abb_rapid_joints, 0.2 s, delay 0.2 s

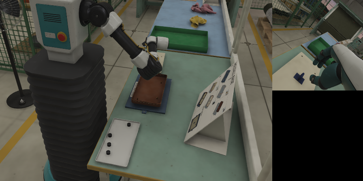R joints -9 46 108 52 -31 -9, 482 -368 917, 41 12 -91, 86 28 42, 25, tips 15 27 125, 23 66 126, 6 67 125, -10 40 66, -21 39 60. Torso joints 403. Base. Camera -1045 -603 1687, 79 18 -58, 24 -97 3
MoveAbsJ [-9.2,45.9,108.3,52.2,-31.3,-8.8], vmax, fine, tool0;
g_MoveTo 24.6;
Set_thumb [15.3,26.8,124.8];
Set_index [23.5,66.2,125.6];
Set_middle [6.3,66.7,125.4];
Set_ring [-10.0,40.3,66.0];
Set_little [-20.9,39.0,59.7];
Set_torso [403.3];
Set_base [0.0,0.0,0.0];

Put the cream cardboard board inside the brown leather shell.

MoveAbsJ [-1.6,25.8,106.7,14.4,-41.6,12.8], vmax, fine, tool0;
g_MoveTo 24.8;
Set_thumb [15.5,26.6,124.7];
Set_index [23.2,66.2,125.5];
Set_middle [6.3,66.9,125.5];
Set_little [-20.6,39.1,59.8];
Set_base [0.1,0.0,0.0];
